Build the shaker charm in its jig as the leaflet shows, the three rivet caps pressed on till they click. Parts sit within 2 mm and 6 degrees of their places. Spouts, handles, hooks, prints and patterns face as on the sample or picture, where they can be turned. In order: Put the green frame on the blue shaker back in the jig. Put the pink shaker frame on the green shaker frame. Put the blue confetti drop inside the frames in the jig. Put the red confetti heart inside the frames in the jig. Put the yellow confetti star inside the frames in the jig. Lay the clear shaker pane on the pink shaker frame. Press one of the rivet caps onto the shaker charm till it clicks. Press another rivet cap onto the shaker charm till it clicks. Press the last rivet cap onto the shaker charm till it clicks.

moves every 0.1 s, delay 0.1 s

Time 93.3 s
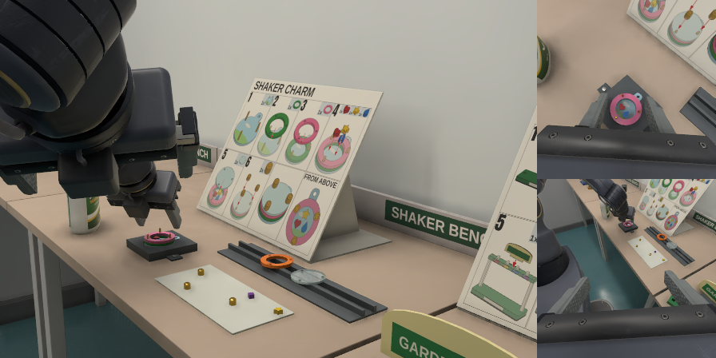C513 R469526369490551585598492517110e426444287 L454579505513574566598501480055e383497491

hold
L502499496500501499462
L505499492500502499500
L511500485500503500500
L517500478501505500500e519509503
L524499470502506500500e525513505
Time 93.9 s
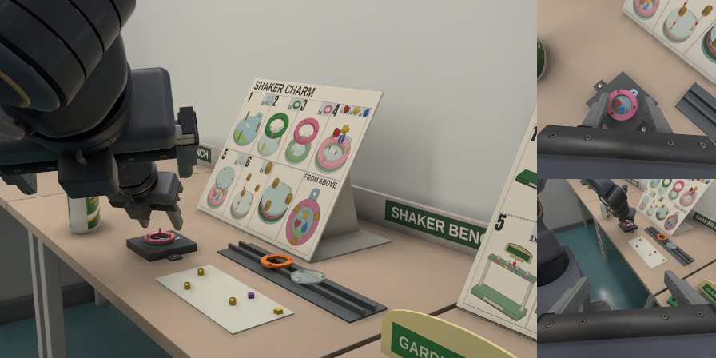C513 R469526369490551585598492517110e426444287 L458580501516574565597500476036e388498492

L529499464502508499500e533515503
L531500461502509499500
L532500459502509499500
L533500458502509499500
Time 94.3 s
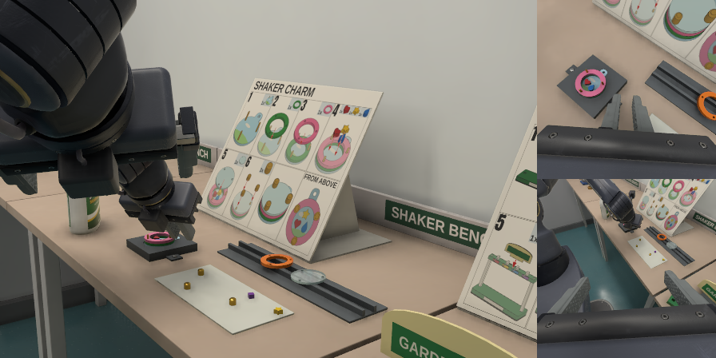C513 R469526369490551585598492517110e426444287 L470580486525572565594500465017e404504492

L533500458502509499500
L532500459502509499500
L532499458502509499500e543514486
L533499458502509499500
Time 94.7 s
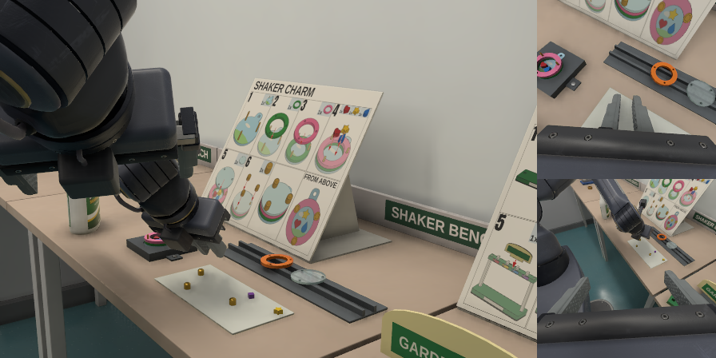C513 R469526369490551585598492516110e426444287 L484580468534569563588500452017e423509487

L532500459502509499500
L531500460502509499500
L530500461502509498500
L525502467501507498500
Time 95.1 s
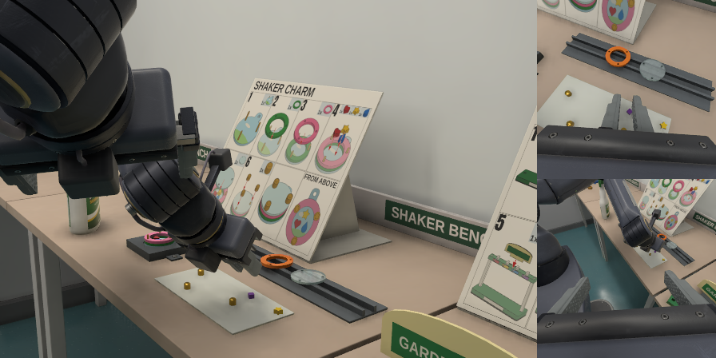C513 R469526369490551585598492516110e425444287 L498580450543567560581501441017e440513478

L518504476501505499500
L512505484500504499500
L507506490
L503506496500501500500
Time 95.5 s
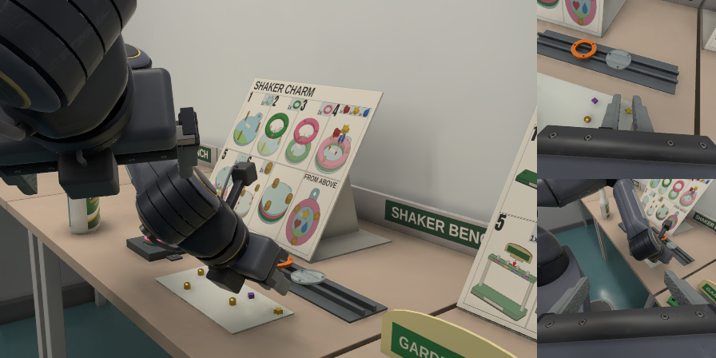C513 R469526369490551585598492517110e425444287 L505582441548566558577500436017e446516473

L501504498
L499502499
hold
hold
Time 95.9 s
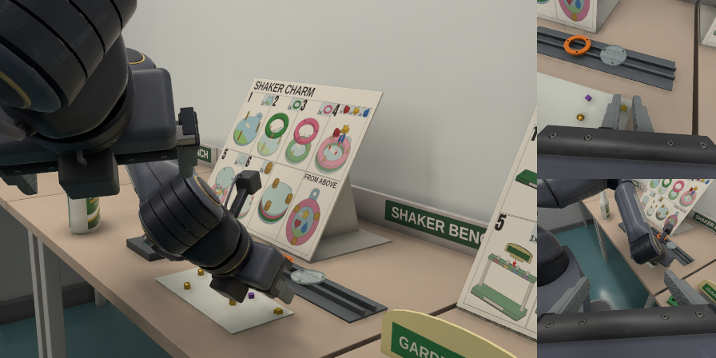C513 R469526369490551585598492517110e425444287 L506584440549566558576500435017e447517472

hold
L499501500
L499503500
L498505501500499500500e500509500
L497507501500498500500e500510501
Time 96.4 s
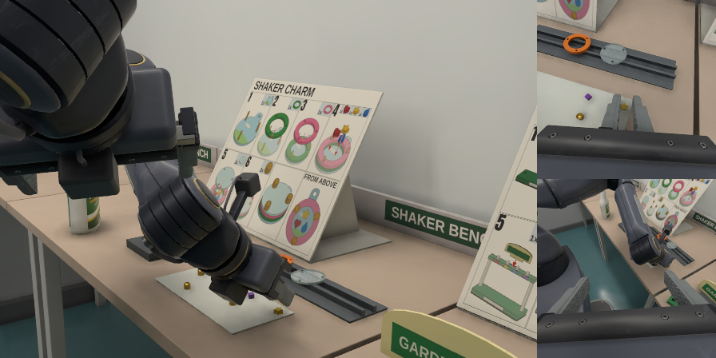C513 R469526369490551585598493517110e425445287 L506585440549566558576500435017e447518472

L497506500500498500500e501507500
L498504500e502503498
L499502500
hold
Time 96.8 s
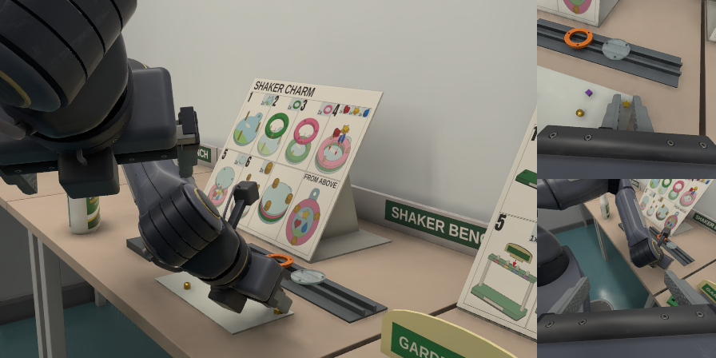C513 R469526369490551585598493516110e425444287 L505588440547566559578500437017e448520472

L499499500500500499491
hold
hold
hold
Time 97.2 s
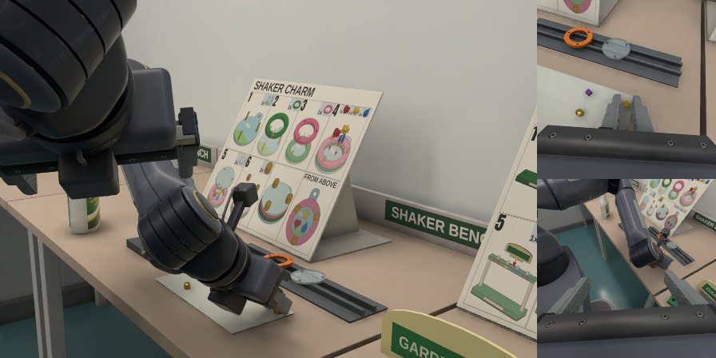C513 R469526369490551585598492517110e425444287 L505588440548565559578500437008e447520472

L499499500500500500497
hold
hold
L500495500500500500508
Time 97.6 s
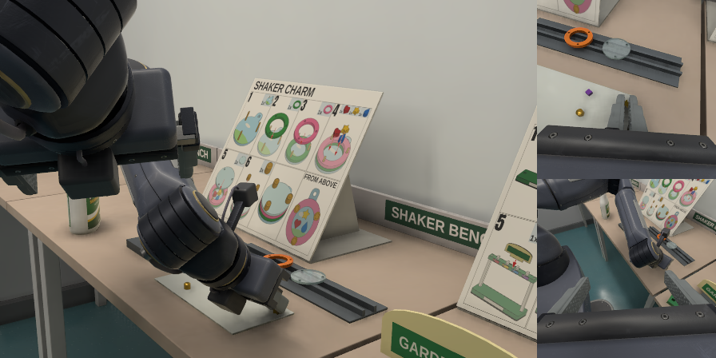C513 R469526369490551585598492517110e425444287 L505588440548565559578500437006e447520472

L500490500
L499483499
L499478499
L498480502
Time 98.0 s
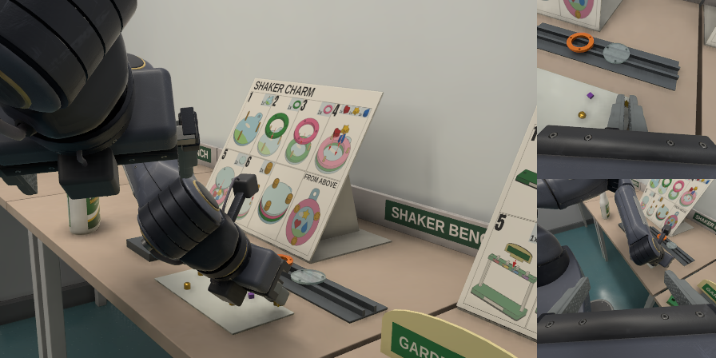C513 R469526369490551585598492517110e425444287 L505583440548566559578500437007e447516472

L495484505
L490491512500501500500
L484497519500502500500
L478500528500503500500
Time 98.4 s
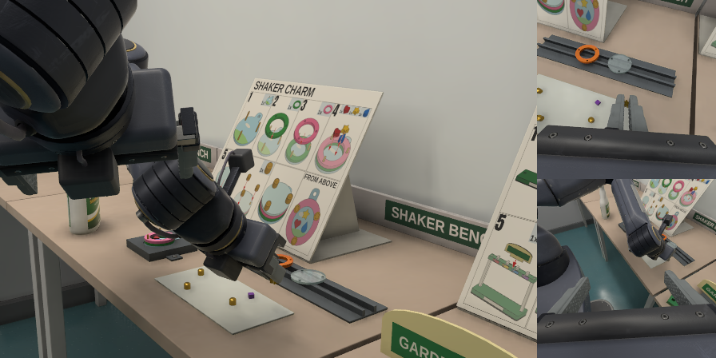C513 R469526369489551585598493517110e425444287 L502577444548566558577500436007e441512477

L473500535500504500500
L469500539500504500500e448487527
L468500540500504500500e443486524
L467500542500504500500e439482519
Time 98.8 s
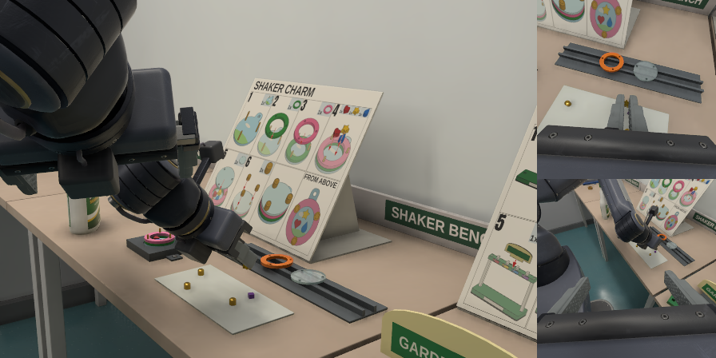C513 R469526369489551585598492517110e425444287 L493577457551566556574500433007e426507485

L467500541500504500500e436480514
L467500541500505500500
L468499540500505500500
L467499541500504500500
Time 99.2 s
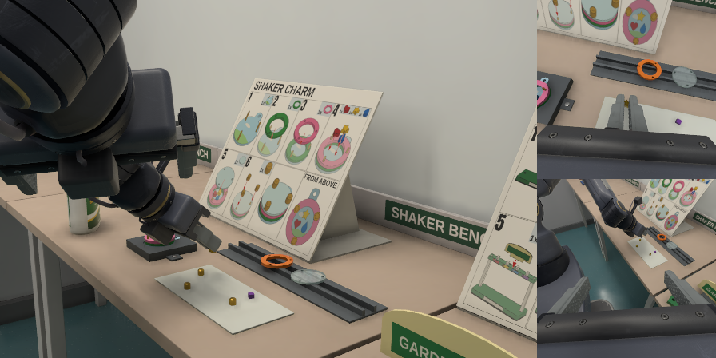C513 R469526369489551585598493517110e426444287 L477578477555566551568500427007e393497491

L467500541500504500500
L468500540500504500500
L470500537500504500500
L474500532500504500500
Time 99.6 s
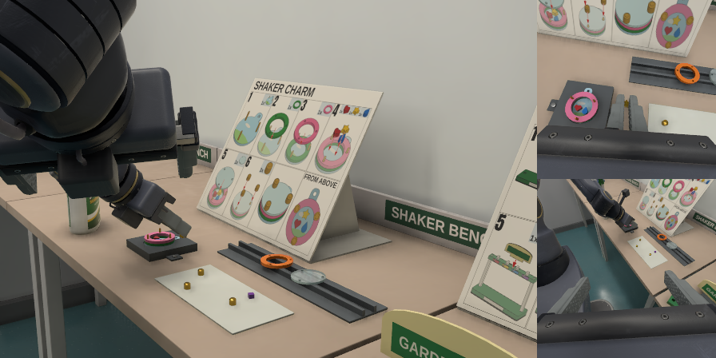C513 R469526369489551585598492517110e426444287 L464578494558566548564500423007e371488486

L480501525501503500500
L487502517501502500500
L492503509
L496502504
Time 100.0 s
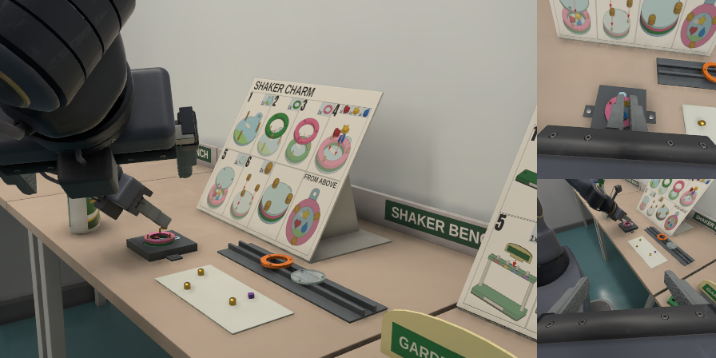C513 R469526369490551585598492517110e426444287 L456579504560566546561501421007e364487483

L499502501
hold
hold
hold
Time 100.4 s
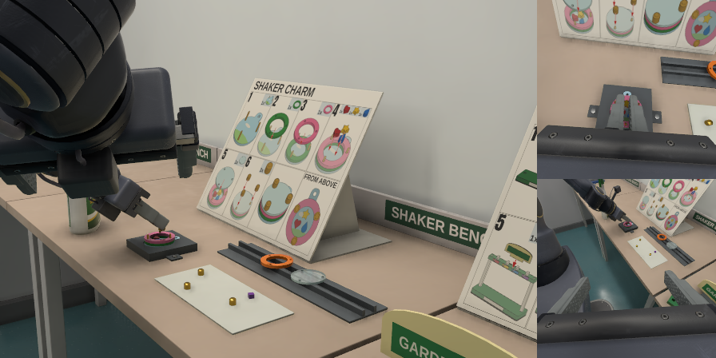C513 R469526369490551585598492517110e425444287 L456580505560566546561501421007e363488484

L501500499
L502502499
L502504499
L501505499
L500506499
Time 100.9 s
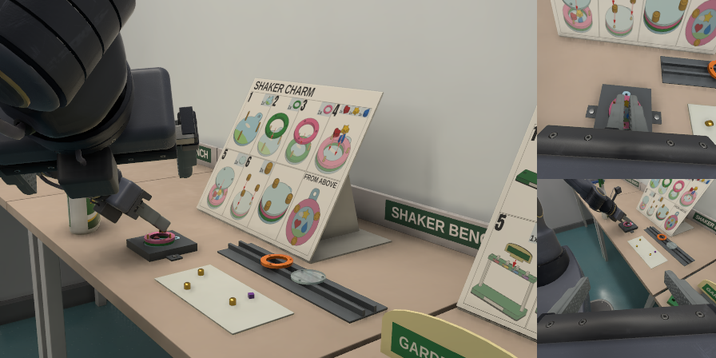C513 R469526369490551585598492517110e425444287 L456581505560566546561500421007e364490485

L500507499
L500505499
L499503500
hold
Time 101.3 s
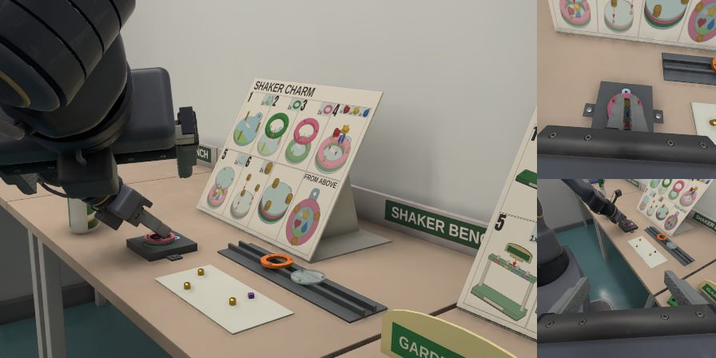C513 R469526369490551585598492517110e425444287 L456584505560566546561501421007e364493486

hold
hold
L500499499500500500510
L500499499500500500503
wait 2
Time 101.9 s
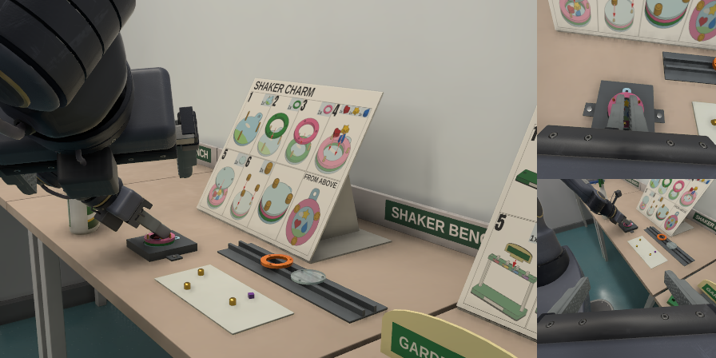C513 R469526369490551585598492517110e425444287 L456584505560566546561501421011e364493486

hold
hold
hold
L500495499
L500491499500501500540
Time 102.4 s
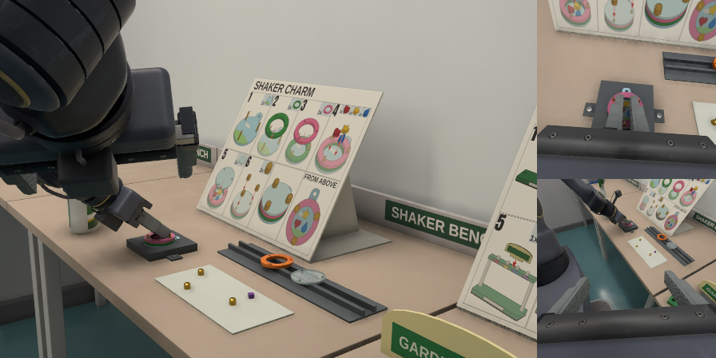C513 R469526369490551585598492517110e425444287 L456584505560566546561501421009e364492486

L499490499498501501540
L499491499497500504540
L499493498496500506540
L499494498495500507528
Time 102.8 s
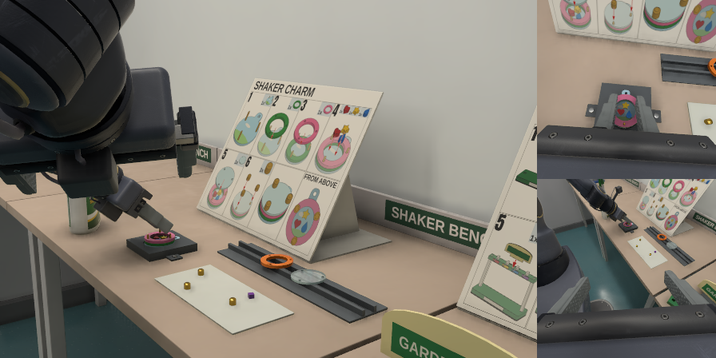C513 R469526369490551585598492517110e425444287 L456580505557570543560500420041e368483483

L498496499496499505500
hold
hold
hold
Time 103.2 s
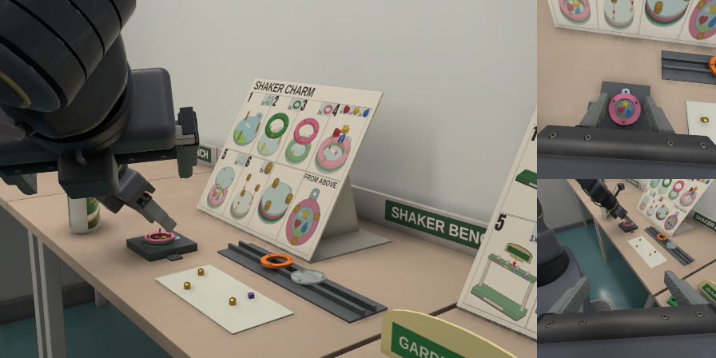C513 R469526369490551585598492517110e425444287 L456579504553574541561500421054e372478480

L502501496498501502500
L504502491496502505500
L506502486495502507500
L507503482494502509500
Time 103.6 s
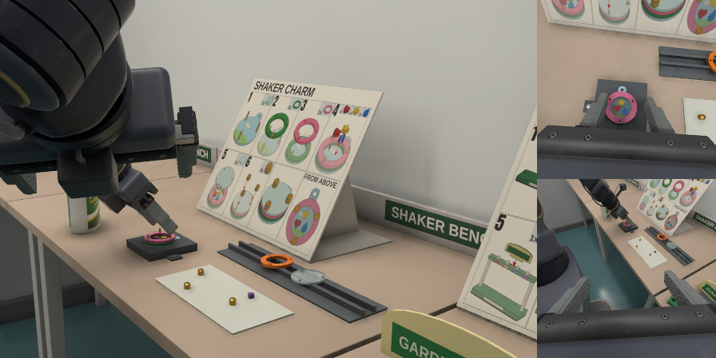C513 R469526369490551585598492516110e425444287 L457580502550578537559500420054e376475480

L507503482494502509500
L506501486495502508500
L503502492497501504500
L501504496
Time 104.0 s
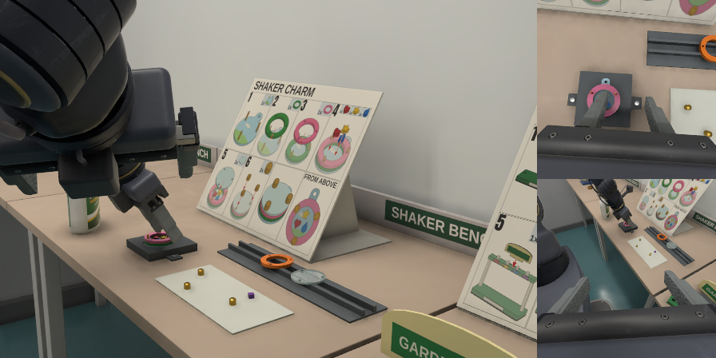C513 R469526369490551585598492516110e425444287 L460581496541586529557500418054e391466474

L499507499
L499507500
L499505500
L499503499
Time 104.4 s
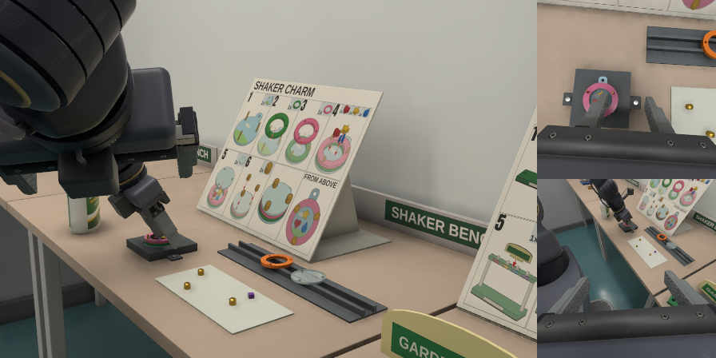C513 R469526369490551585598492517110e425444287 L460585496541586529557500418054e391469477

L500501499500502500500
L501501499500504500500
hold
L501500499499501500500
